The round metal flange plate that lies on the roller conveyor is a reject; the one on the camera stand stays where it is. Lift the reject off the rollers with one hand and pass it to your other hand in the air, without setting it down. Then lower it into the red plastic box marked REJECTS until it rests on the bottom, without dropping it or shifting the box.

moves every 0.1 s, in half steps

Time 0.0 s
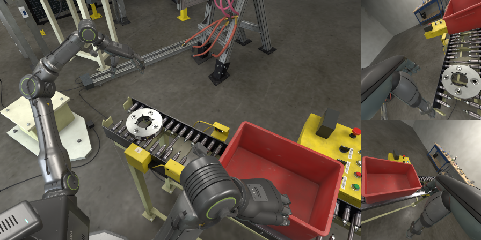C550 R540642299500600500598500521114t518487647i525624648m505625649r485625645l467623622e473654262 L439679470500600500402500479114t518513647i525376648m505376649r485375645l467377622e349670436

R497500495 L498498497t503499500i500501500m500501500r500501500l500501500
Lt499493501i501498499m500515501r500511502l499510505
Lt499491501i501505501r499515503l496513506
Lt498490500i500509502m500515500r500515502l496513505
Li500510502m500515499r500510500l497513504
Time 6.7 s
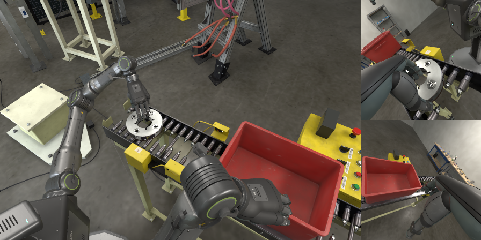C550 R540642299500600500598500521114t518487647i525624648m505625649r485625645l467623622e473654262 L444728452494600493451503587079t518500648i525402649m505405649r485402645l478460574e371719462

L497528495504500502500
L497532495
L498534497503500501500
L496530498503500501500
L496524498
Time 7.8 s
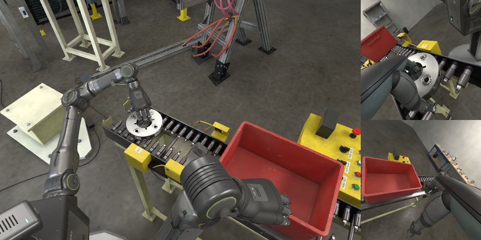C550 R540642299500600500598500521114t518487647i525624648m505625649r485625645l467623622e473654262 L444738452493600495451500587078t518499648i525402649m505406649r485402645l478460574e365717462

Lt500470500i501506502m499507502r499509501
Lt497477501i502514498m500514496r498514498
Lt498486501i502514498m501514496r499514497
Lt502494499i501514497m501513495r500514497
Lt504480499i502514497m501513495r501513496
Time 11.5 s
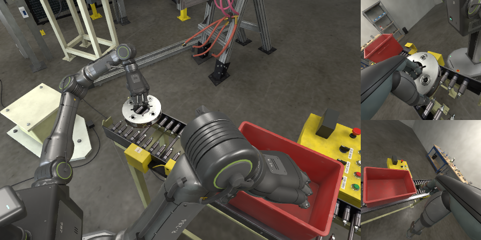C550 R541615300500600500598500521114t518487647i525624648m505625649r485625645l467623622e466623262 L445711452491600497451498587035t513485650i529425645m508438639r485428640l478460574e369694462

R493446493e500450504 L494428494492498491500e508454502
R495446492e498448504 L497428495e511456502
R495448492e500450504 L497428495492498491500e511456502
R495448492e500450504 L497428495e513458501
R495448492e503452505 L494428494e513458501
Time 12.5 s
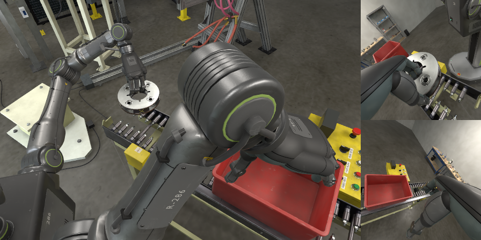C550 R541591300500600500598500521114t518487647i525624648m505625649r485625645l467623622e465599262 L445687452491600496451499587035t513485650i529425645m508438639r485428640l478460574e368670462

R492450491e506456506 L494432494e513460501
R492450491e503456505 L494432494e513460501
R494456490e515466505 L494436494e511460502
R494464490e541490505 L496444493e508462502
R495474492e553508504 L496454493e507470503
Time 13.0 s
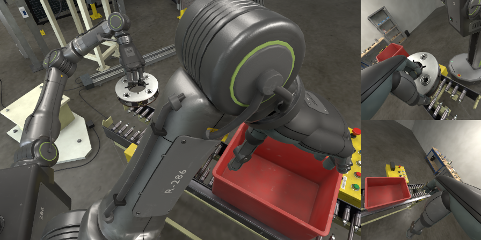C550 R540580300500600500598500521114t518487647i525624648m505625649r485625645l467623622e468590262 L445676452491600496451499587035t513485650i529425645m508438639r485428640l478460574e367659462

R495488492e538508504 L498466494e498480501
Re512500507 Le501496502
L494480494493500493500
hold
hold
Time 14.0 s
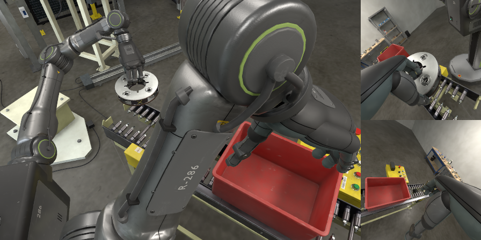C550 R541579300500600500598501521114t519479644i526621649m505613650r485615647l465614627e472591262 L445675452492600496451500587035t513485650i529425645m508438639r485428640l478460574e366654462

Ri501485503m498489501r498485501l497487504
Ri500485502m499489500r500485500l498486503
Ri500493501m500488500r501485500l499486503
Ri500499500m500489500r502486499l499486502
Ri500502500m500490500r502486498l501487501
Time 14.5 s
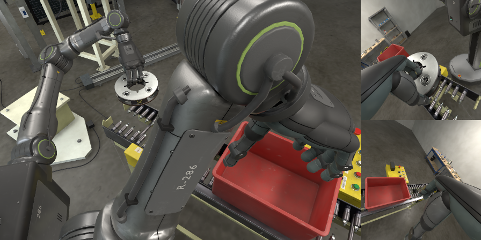C550 R541579300500600500598500521101t519478643i526597654m503595651r484591647l461592632e472591262 L445675452492600496451500587035t513485650i529425645m508438639r485428640l478460574e366654462

Rt500501501m501490500r501486497l503487500
Rm501490500l504488499
Rt500501500i500499500m501490499l505488499
Ri500499500m500489498l505489498
Rt500499500i500499500m500489498l505489497
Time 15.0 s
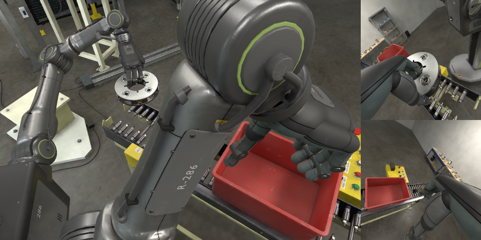C550 R541579300500600500598500521092t519479644i526597654m504579650r485577644l467571631e472591262 L445675452492600496451500587035t513485650i529425645m508438639r485428640l478460574e366654462

Ri500498500m501490498l504489497
Ri500497500m501490498l504489496
Ri499507499m501490497l504489495
Ri500497500m500491497l504490495
Ri500495500l504490494
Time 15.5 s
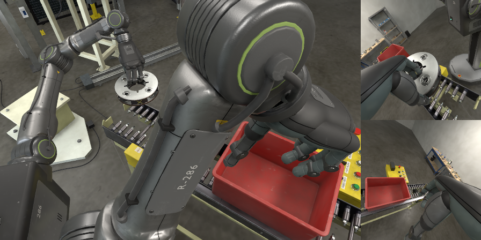C550 R541579300500600499598500521085t519478644i526599653m505562646r485577644l474553624e472591262 L445675452492600496451500587035t513485650i529425645m508438639r485428640l478460574e366654462

Ri500492500l504491494
Rl504491493
Ri500497500l503493494
Ri500497499l502495495
Rl501497496
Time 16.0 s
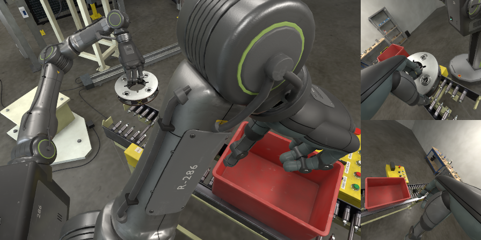C550 R541579300500600499598500521079t519478644i526589653m505560645r485577644l479540614e472591262 L445675452492600496451500587035t513485650i529425645m508438639r485428640l478460574e366654462

Ri500498499l501498497
Ri499495499l501499497
Ri499494499l501499497
Ri500495499l500499497
Ri500496499l500499497
Ri500497499l500499497
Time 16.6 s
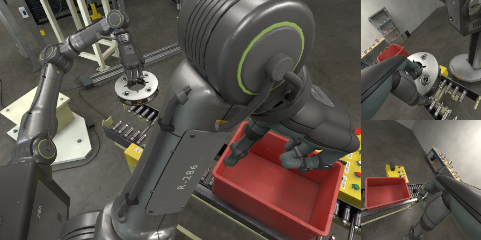C550 R541579300500600500598500521074t519478644i525579651m505560645r485577644l480537607e472591262 L445675452492600496451500587035t513485650i529425645m508438639r485428640l478460574e366654462

Ri500497499l500499496
Ri500497499l500499496
Ri500498499l501499496 L498482494
R493502493i500499499l501499496 L500480493493498493500
R497504495l500499496 L506480487493496493500
R501508497503498501500l500500496 L510480479493494493500
R503512501l500500497 L518482472494492494500
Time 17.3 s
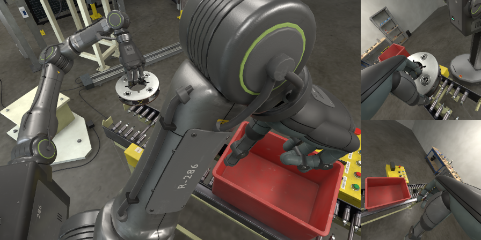C550 R541579300499600500598501522073t519478643i525577649m505560645r485577644l481535599e472590262 L446674451493600495449500586035t513485650i529425645m508438639r485428640l478460574e366655462

R506514501503496501500l500500496 L526482467494488494500
R508518505503494501500l500500496 L538482459491486494500
R512520507503492501500l500500496 L548482453491482494500
R514524510504492500500l500500496 L559486443493480493500
R516528514506490501500l500500496 L572488435493478493500
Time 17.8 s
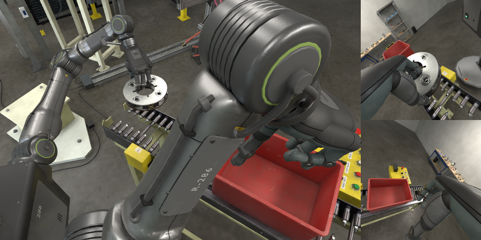C550 R545583303499600501597501526073t519478644i525577649m505560645r485577644l481535592e474592263 L455675442492600494440500580036t513485650i529425645m508438639r485428640l478460574e375663463

R516532514507488500500l500500496 L585490429493478493500
R517534515507484500500l500500496 L596490424493478493500
R517536515506482498500l500501497 L602492422493478493500
R515536516506480498500l499501497 L605494423495480492500
R511534517508478497500l499501497 L604496426494482490500
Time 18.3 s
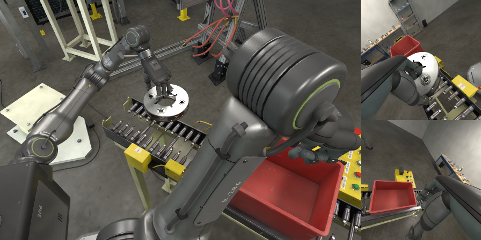C550 R550591309498600505593499537073t519478644i525577649m505560645r485577644l480536586e482602262 L477678427492599493427499568035t513485650i529425645m508438639r485428640l478460574e404680460

R508534516509476499500l499501496 L603496427494486490500
R507534515509476499500l500501496 L603496427494488490500
R509536513508474497500l500501496 L604496429496490491500
R509538513509472496500l500501497 L604496429496492491500
R508538512509470496500l499501497 L604496429498494489500
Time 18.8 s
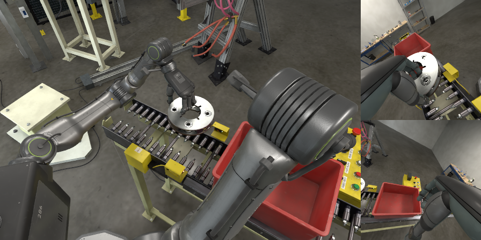C550 R554599314499599511584495555073t519478643i525577649m505560645r485577644l479537580e491613261 L500681412492599491421499561036t513485650i529425645m508438639r485428640l478460574e434691445

R505538511511470495500l499501497 L603496427
R504538509511468495500l499501497 L602494425497500488500
R502540511511466495500l499502497 L601492423497504488500
R501542509511464495500l499502497 L600490422497506488500
R502542506513464494500 L597486418497510488500
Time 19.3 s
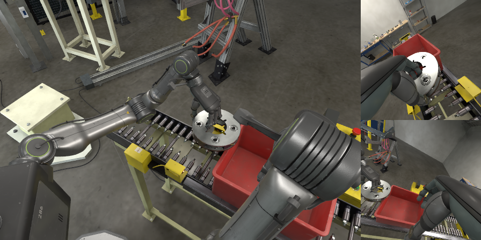C550 R556608318499598518567487573073t519478644i525577649m505560645r485577644l478540575e499625257 L524685396492599491421499561036t513485650i529425645m508438639r485428640l478460574e457694424

R500544504513464494500 L594484416497512488500
R501544502514464496500 L590480411499516487500
R498544501514462496500 L585476407499520487500
R500544500514462496500 L575470406497524485500
R499546498513464494500 L564466411496528486500
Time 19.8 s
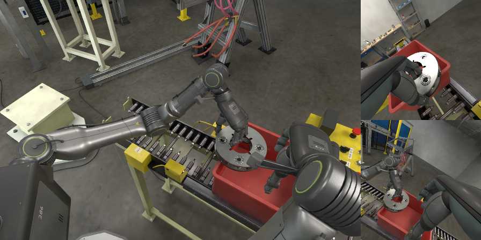C550 R558619320497596526542477588073t519478643i525577649m505560645r485577644l477540574e504637253 L545685377490599492429499570036t513485650i529425645m508438639r485428640l478460574e472688402

R498548497514464496500 L551462417496528486500
R498548497514464496500 L540460422496528486500
R500552493514464496500 L530458428496528486500
R502554492514464496500 L522456431494528487500
R502558489514464496500 L516456435495528489500
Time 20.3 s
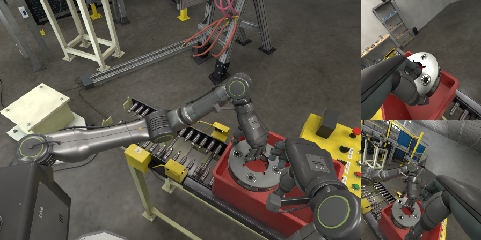C550 R559631320492594534516467593073t519478644i525577649m505560645r485577644l477540574e508646250 L555682360490599494446500584036t513485650i529425645m508438639r485428640l478460574e480675386

R503562486516464495500 L510456439495526489500
R503570486516466495500 L505458445494524490500
R505578485515468497500 L500458452494522490500
R505582490512472497500 L497460459492520491500
R502582496511480498500 L496464467493516493500
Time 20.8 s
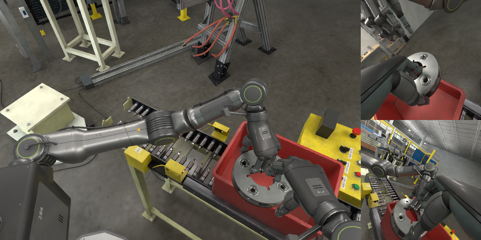C550 R562648318485590542490457590073t519478644i525577649m505560645r485577644l477540574e510655248 L558677348491600496462500593036t513485650i529425645m508438639r485428640l478460574e482662376

R498574501508490497500 L494466473493514493500
R495566503 L492470477493510493500
R492552503502502499500 L491472482493508493500
R491540504500504500500 L490474488
R491528504500506500500 L490478495491504494500
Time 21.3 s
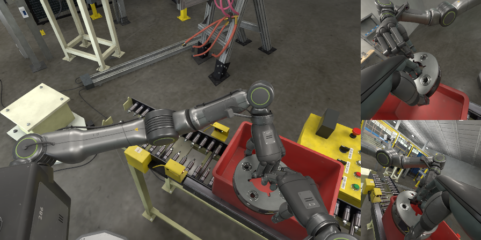C550 R563662319484588544487454588073t519478643i525577649m505560645r485577644l477540574e511668246 L559674343491600498470500595036t513485650i529425645m508438639r485428640l478460574e482655371

R492518503 L489480498
hold
R493502500
hold
hold
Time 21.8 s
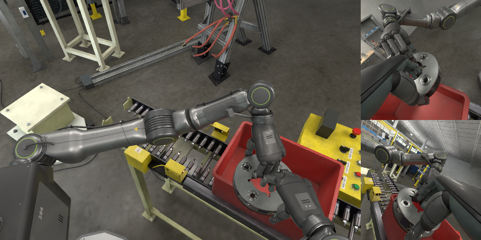C550 R563665320485588545488454588073t519478644i525577649m505560645r485577644l477540574e511672246 L559674343492600497470500596036t513485650i529425645m508438639r485428640l478460574e482655371

L489482498491500497500
hold
hold
L488482500492500495500
R491498501
R491502501
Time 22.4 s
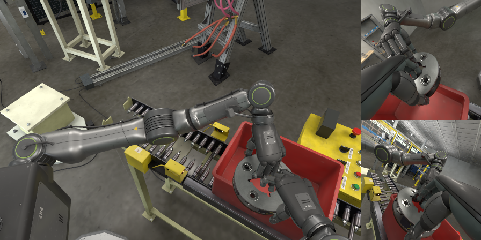C550 R563665320485588545488454588073t519478644i525577649m505560645r485577644l477540574e511672246 L559674343491600497470500595036t513485650i529425645m508438639r485428640l478460574e482654370

R492510503
R493516504 L489482498
R494524506499500498500
R494526506496500498500
R494522502488500496500
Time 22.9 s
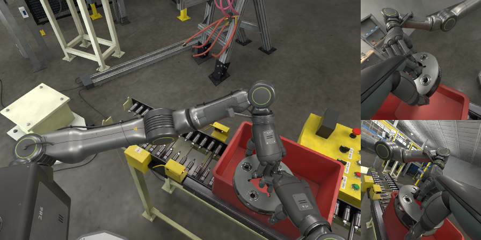C550 R564670321485589544488454588073t519478644i525577649m505560645r485577644l477540574e511675247 L559674343491600497470500595036t513485650i529425645m508438639r485428640l478460574e482654370

R493514497481500496500
R492504495476500496500
R491500494473502496500
R491496494473502496500
R491498494473500496500
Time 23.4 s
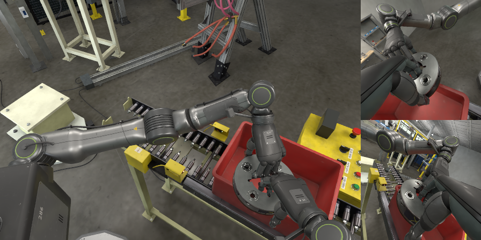C550 R564673319488595528488471595073t519478643i525577649m505560645r485577644l477540574e510669251 L559674343491600497470500595036t513485650i529425645m508438639r485428640l478460574e482654370

R491496494473500496500
R491494494473500496500m501499500
R491492494475500495500
R490492495475500495500m501498499
R488494493478500495500m500497498
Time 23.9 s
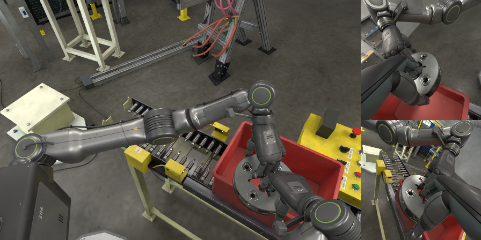C550 R565673318490599509487490599073t519478643i525577649m506561646r485577644l477540574e508659257 L559674343491600497470500596035t513485650i529425645m508438639r485428640l478460574e482654370

R490494495481500496500m499496497
R490494495486500497500m499496497
Rm499496497r501500501
R487496494496500498500m500496497
Rm501495497
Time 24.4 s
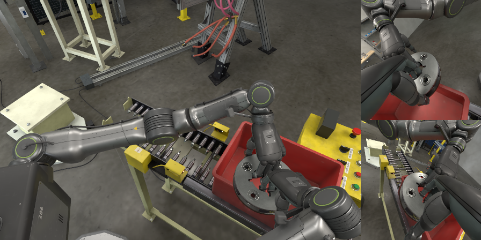C550 R565673317491600499487500599073t519478643i525577649m504559644r485577645l477540574e506651261 L559674343491600496470501595035t513485650i529425645m508438639r485429640l478460574e482654370

Rm502496498
Rm501496499
Rm501496500r499500499
Rt499516504i500493500m500498500r499502499
Rt497525506i500486496m500499500
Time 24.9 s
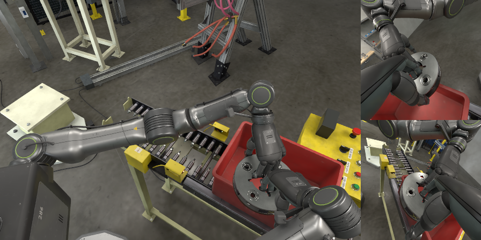C550 R565673317492600498487501599062t518487646i525573649m506559646r485577644l477540574e506651261 L559674343491600496470501595035t513485650i529425645m508438639r485428640l478460574e482654370

Rt496534506i500486495m500500499r500502500
Rt496529503i500496500m500493495r500494501
Rt499530501i499487495m501488492r500487495 Lt503474498
R485496495t501529499m501488492 Lt504474498
Rt499529498m502489492r500491495
